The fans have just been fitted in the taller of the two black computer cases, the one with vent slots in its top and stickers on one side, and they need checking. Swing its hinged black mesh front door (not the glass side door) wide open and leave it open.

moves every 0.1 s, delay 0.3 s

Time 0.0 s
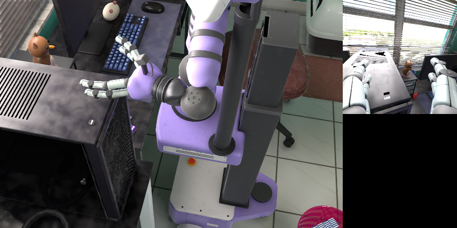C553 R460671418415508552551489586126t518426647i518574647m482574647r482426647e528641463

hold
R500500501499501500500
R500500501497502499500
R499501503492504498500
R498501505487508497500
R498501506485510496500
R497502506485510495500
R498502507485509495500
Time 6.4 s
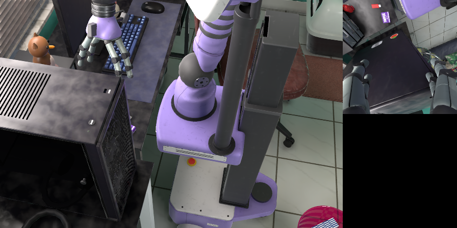C553 R455696439493593463581484444126t518426647i518574647m482568649r482426647e543643476

R525500490500506498500m500502499
R530501487499509496500m500499501
R534502482499510496500m500498501
R537502478499510496500
R539501473499510496500
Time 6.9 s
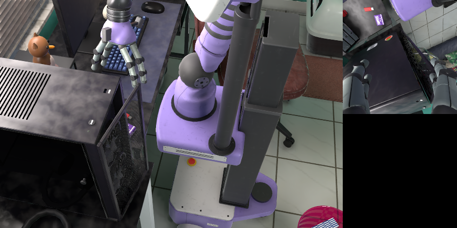C553 R465696434492593464578483440126t518426647i518574647m482576645r482426647e550645478

R539501469499509496500
R535501464499507496500e511507505
R530500461499505497500e503502503
R525500458500503498500
R521500455500503499500
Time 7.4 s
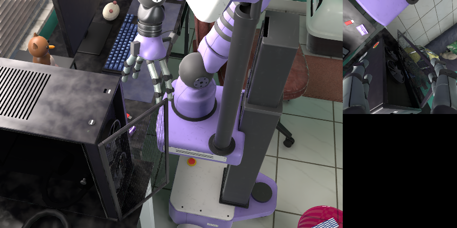C553 R487697419492593464563477426126t518426647i518574647m482574647r482426647e566652479

R515500455
R509500456
R504500459e472487491
R500500463e466486494
R498499471e468488495
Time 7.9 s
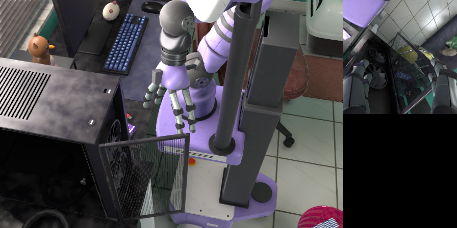C553 R498697395492593465558475422126t518426647i518574647m482574647r482426647e561649474

R497499477e475491494
R498500487499500500500
R499500495
hold
hold
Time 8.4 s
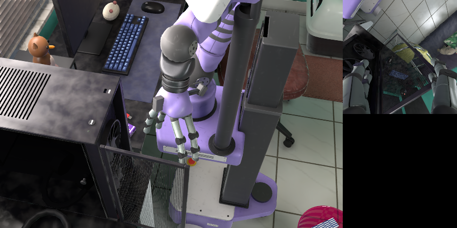C553 R498697379492593464558475422126t518426647i518574647m482574647r482426647e547644471

R502499512
R504499524
R506498534
R505498538
R505498534
